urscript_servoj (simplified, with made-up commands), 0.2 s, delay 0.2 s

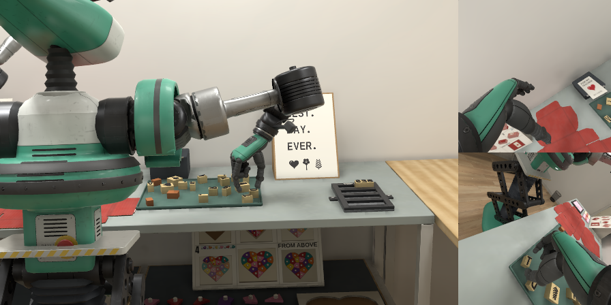R joints -17 104 12 97 136 -83 -112, 390 -390 55, 2 -1 -100, -41 91 -2, 24, tips 15 20 124, 15 74 125, 7 44 74, -10 40 66, -21 39 59. L joints 115 15 -55 73 58 -108 46, 587 51 401, 0 0 -100, -100 0 0, 96, tips 15 12 123, 21 -106 124, 4 -106 125, -13 -107 122, -28 -104 102. Torso joints 185. Base. Camera -1196 -367 551, 97 2 -25, 1 -100 -4
right: servoj([-0.2945, 1.8072, 0.2084, 1.6928, 2.3652, -1.4414, -1.9588])
right: rq_move(191)
right: set_thumb([0.015, 0.020, 0.124])
right: set_index([0.015, 0.074, 0.125])
right: set_middle([0.007, 0.044, 0.074])
right: set_ring([-0.010, 0.040, 0.066])
right: set_little([-0.021, 0.039, 0.059])
left: servoj([2.0079, 0.2647, -0.9556, 1.2731, 1.0207, -1.8850, 0.7956])
left: rq_move(0)
left: set_thumb([0.015, 0.012, 0.123])
left: set_index([0.021, -0.106, 0.124])
left: set_middle([0.004, -0.106, 0.125])
left: set_ring([-0.013, -0.107, 0.122])
left: set_little([-0.028, -0.104, 0.102])
set_torso([0.185])
set_base([0.000, 0.000, 0.0000])

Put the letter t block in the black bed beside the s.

right: servoj([-0.3183, 1.8192, 0.2170, 1.6902, 2.3762, -1.4347, -1.9759])
right: rq_move(194)
right: set_thumb([0.015, 0.021, 0.124])
right: set_index([0.015, 0.073, 0.125])
right: set_middle([0.006, 0.044, 0.074])
right: set_ring([-0.010, 0.040, 0.065])
set_base([0.000, 0.000, 0.0001])
